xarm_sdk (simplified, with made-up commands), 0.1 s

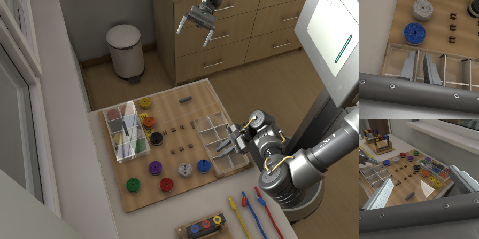R 469 -330 1012, 54 79 -27, 83 -47 30, 110. L 430 99 793, 67 11 -73, 16 -99 0, 19. Base. Camera 676 609 1852, -9 -54 -83, -99 16 0
right.set_servo_cartesian([468.7, -330.3, 1011.7, 132.3, -66.2, 105.8])
right.set_gripper_position(850)
left.set_servo_cartesian([429.6, 98.8, 793.5, 179.9, -43.0, 9.0])
left.set_gripper_position(143)
base.move(0.0, 0.0, 0.0)

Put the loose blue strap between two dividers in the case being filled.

right.set_servo_cartesian([468.4, -329.5, 1011.9, 132.3, -66.1, 105.8])
left.set_servo_cartesian([467.6, 112.2, 804.3, 179.9, -42.2, 3.2])
left.set_gripper_position(452)
base.move(0.1, 0.0, 0.0)
